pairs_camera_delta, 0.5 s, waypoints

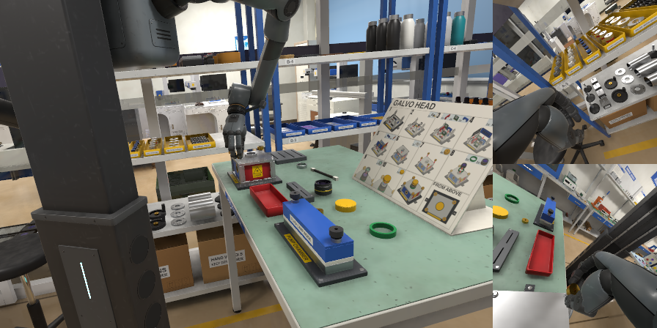R -24 -36 1050, 8 96 27, -27 28 -92, 18, tips 17 29 124, 25 63 124, 6 63 125, -14 43 57. L -565 16 1166, 10 96 27, 46 20 -87, 12, tips 16 -32 123, 25 -61 124, 6 -61 125, -13 -40 67. Base. Camera 377, -8 -96 -28

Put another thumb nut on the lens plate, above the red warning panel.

R: position x=+2 y=+16 z=+7 rotation rx=+0.5 ry=+0.0 rz=-0.2 grip=-15 thumb thumb_x=+2 thumb_y=+13 thumb_z=-3 index index_x=-1 index_y=-7 index_z=-2 middle middle_x=+0 middle_y=-5 middle_z=-2 ring ring_x=+0 ring_y=+0 ring_z=+0 | L: position x=+0 y=+0 z=+0 thumb thumb_x=+0 thumb_y=+0 thumb_z=+0 index index_x=+0 index_y=+0 index_z=+0 middle middle_x=+0 middle_y=+0 middle_z=+0 ring ring_x=+0 ring_y=+0 ring_z=+0 | base forward=+0 left=+0 turn_left=+0.0
